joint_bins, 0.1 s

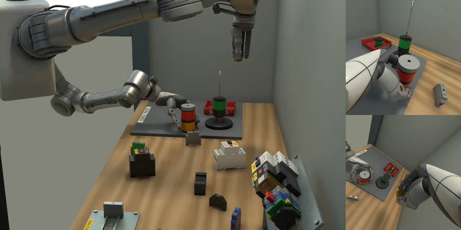R joints 93 72 -83 99 115 -51 -15, 688 -244 314, 0 0 -100, 55 84 1, 20, tips 15 31 134, 26 67 136, 7 68 135, -11 62 132. L joints 24 15 -51 108 -3 -63 97, 596 -70 44, 17 -67 -72, -97 -25 0, 60, tips 12 -13 134, 25 -89 135, 7 -90 135, -12 -91 132. Torso joints 742. Base. Camera -206 -1614 656, 41 85 -32, 90 -44 -1

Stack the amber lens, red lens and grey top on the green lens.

128 128 128 128 128 128 128 13 128 128 128 128 128 128 128 128 128 128 128 128 128 128 128 128 128 128 128 125 128 128 128 128 129 128 128 129 128 128 128 128 128 128 128 128
